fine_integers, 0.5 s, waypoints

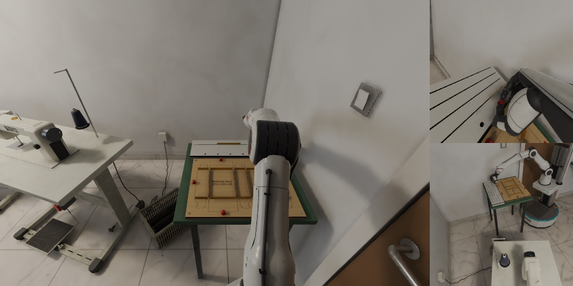R 620 -456 830, 0 0 -100, -4 -100 0, 8, tips 24 47 154, 25 89 157, 9 62 106, -14 57 93, -30 55 85. Base. Head -23 36. Camera 23 121 1473, 74 -31 -59, -39 -92 0
62039,-45595,82971,31399,-694,10,756,2438,4651,15434,2519,8897,15690,856,6177,10552,-1384,5710,9343,-2988,5511,8455,0,0,0,-4001,6273

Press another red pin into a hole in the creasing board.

62084,-45520,83090,31392,-682,18,402,2438,5001,15434,2519,8748,15690,829,6209,10571,-1391,5708,9354,-3020,5518,8488,-10,-1,1,-4001,6273
